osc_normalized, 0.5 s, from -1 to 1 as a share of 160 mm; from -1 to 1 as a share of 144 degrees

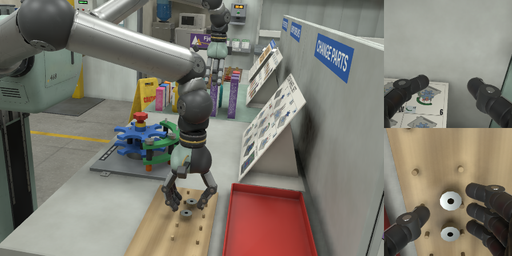R 604 -307 55, 0 0 -100, -100 -1 0, 39, tips 0 -29 145, 23 27 146, 0 28 147, -23 27 147. L 588 326 215, 0 -1 -100, 0 100 -1, 41, tips 0 30 145, 23 -102 129, 0 -28 146, -23 -100 131. Base. Camera 704 -1021 495, -13 93 -34, 98 16 6

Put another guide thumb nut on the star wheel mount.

[-0.001, 0.008, 0.000, 0.000, 0.000, 0.000, 0.39, 0.000, 0.000, 0.000, 0.000, 0.000, 0.000, 0.000, 0.000, 0.000, 0.000, 0.000, 0.000, 0.000, 0.000, 0.000, 0.000, 0.000, 0.000, 0.35, 0.000, 0.000, 0.000, 0.000, 0.000, 0.000, 0.000, 0.000, 0.000, 0.000, 0.000, 0.000, 0.000, 0.000, 0.000]
